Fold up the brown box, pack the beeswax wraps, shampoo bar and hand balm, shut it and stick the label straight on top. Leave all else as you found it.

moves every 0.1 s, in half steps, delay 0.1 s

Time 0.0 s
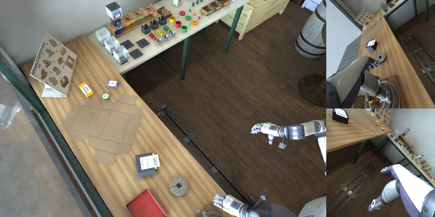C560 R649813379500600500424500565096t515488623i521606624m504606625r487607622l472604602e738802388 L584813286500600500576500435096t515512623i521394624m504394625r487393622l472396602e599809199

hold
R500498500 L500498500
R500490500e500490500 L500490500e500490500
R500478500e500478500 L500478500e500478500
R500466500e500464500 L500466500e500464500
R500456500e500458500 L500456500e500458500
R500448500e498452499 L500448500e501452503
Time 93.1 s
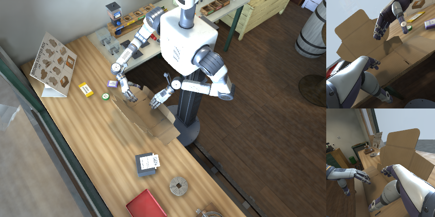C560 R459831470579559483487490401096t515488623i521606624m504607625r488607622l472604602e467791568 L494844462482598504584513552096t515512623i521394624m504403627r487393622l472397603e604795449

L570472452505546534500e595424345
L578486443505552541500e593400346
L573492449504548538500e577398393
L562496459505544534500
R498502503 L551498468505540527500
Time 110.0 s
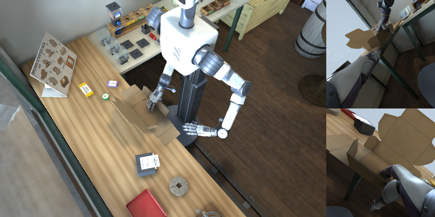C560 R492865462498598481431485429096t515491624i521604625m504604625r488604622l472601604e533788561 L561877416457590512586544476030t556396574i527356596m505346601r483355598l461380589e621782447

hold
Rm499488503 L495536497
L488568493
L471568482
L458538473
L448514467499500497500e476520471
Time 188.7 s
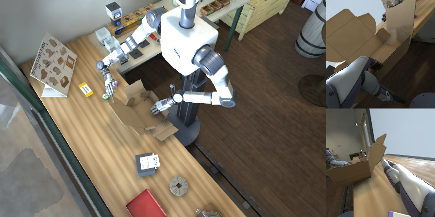C560 R422853496573557464482464408030t555604574i526644597m504653602r482645597l460624585e451791553 L497865457483598507595515526096t515510624i521397625m504396625r487396622l472400604e604796437

R497502498
hold
Lt499501500
Lm498506503
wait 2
R497502498i500501498
Rt511493505i499497504m500498502
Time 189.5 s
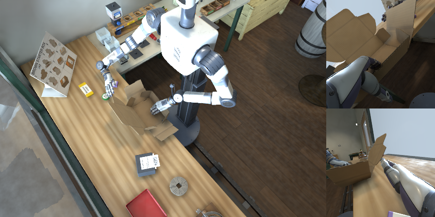C560 R422853496573558464482464408030t555604574i526644597m504653602r482645597l460624585e451791553 L497865457483598507596515526096t515510624i521397625m504396625r487396622l472399604e604796437

Rt523468521i497485515m500490509r501494506l500499500 Lt500499500
Rt514437539i496472522m500474518r503484514l503494507
Rt481414546i496469521m500464518r504473519l507489511 Lm499506503
Rt442412531i497480512m500466513r504471517l509489511
Rt448445514i498487506m500477506l508488510
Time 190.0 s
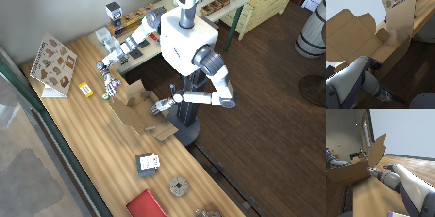C560 R422853496573558464482464408061t572548611i523619618m504629619r485630611l464617592e451791553 L497865457483598507596515526096t515509624i521397625m504396625r487396622l472399604e604796437

Rt464469499r502487505l504494505 Ll500498499
Rt487488497r501494502l502495504
R500502493502498497500t493493498 Lt500495501i500505500m500509502r500505500l500502501
R512502465512496489500 Lt500489502i500505501m500504501
R526500433524490477500l501500500 L504526498506502487500t501478503i500509502m500507501
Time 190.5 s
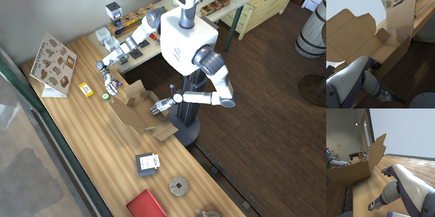C560 R422853495574557464483465408096t516488623i521606624m504606625r488607621l471604602e451791553 L497865457483598507596515526096t515509624i521398625m504396625r487397622l472398604e604796437

R535500411531488470500 L500524493504516490500t501469501i500514503m500511502
R535500406532488468500e480504445 L494520487503530495500t501483500i500509501m500509502r500504500l500503501
R537502408531488470500e481502441 L495518482503538495500t500499499i500503500m501506502r500505500l500504502
R536504414526490474500 L502518482504540490500t500497498i500513498m501516501r500512500l500510504
R538508425516494482500 L507516481502542489500t499498498i500511498m501514501r500517500l500515503
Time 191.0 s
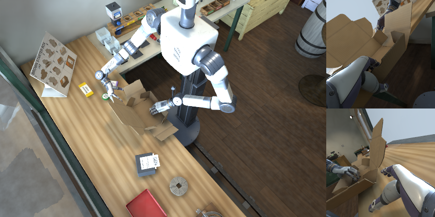C560 R431852477588545484487491401096t515487623i521606624m504606625r488607621l472604602e448793542 L495865455482598509598517510061t516482626i521409627m503403624r487404622l472403606e601796425

R539510442508498491500 L509516482502540489500t499498498i500509498
R539508475503498499500 L511518486502526489500t499503499i500503499m501509501
R541502507500500504500 Lt498503500
R542500527500502504500 Lt498503500i500498500
R541500528501504503500i501500500
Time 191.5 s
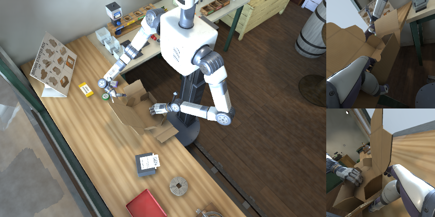C560 R441854466592539491490500401096t515487623i520606624m504606625r488607621l472604602e452795537 L495864452486598513598516486055t517484624i521418625m504409624r487416622l472418609e594793405

R535500520502512501500 Lt498502500
R529498511501524498500i501499501
R522498507502530497500
R519498503502532497500i500498501 Lt499501500m500506501
R518496502503532495500 Li500499500
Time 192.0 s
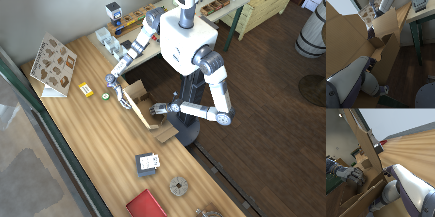C560 R449853470589540478476501403096t514487623i521607624m504606625r488607621l472604602e463797552 L495864452486598513598516486059t516487624i521417625m504409624r488416622l472418609e594793405

R517496499502532494500t501501500
R515496498503530492500i501497501
R514496497504530490500i501497501e545498533
R513498494506530487500i501497501e541496528
R511498493507528485500t502500500
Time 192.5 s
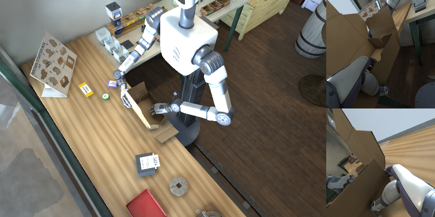C560 R452852470583536457452506413096t514488623i521606624m504606625r488607621l472604602e475797561 L495864452486598513598516485060t516487624i521416625m504409624r488416622l472418609e594793405

R511494490508524484500
R510490492511520483500
R506492494509514489500
R502496497
hold
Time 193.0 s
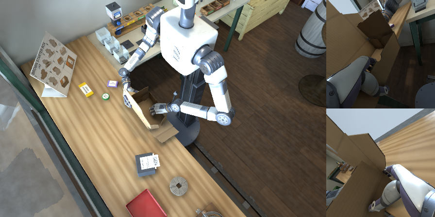C560 R454850468577530444437519425096t515488623i521605624m504606625r488607621l472604602e482796567 L495864452486598513598516485060t516487624i521416625m504409624r488416622l472418609e594793405

Ri500499500
Rt502501500
Rt502502500
Rt502503500
Rt502504501i499497501
Ri499496501
Ri499495502
